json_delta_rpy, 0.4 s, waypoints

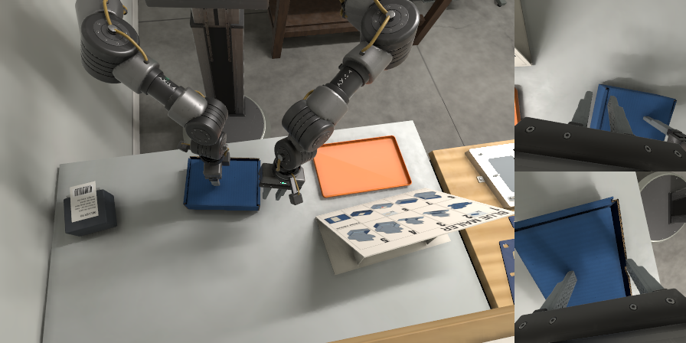R 545 17 95, -6 0 -100, -100 4 6, 85. L 652 181 159, 23 -18 -96, -5 -98 17, 28. Base. Camera 862 101 910, -35 5 -94, 2 100 4

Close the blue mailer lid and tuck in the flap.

{"right": {"position": {"x": -1.9, "y": -0.2, "z": -6.3}, "rotation": {"roll": 0.1, "pitch": 0.8, "yaw": 0.0}, "grip": 0.77}, "left": {"position": {"x": -18.4, "y": 27.6, "z": 22.3}, "rotation": {"roll": -0.2, "pitch": -1.0, "yaw": 0.9}}, "base": {"forward": -0.1, "left": 0.0, "turn_left": 0.0}}
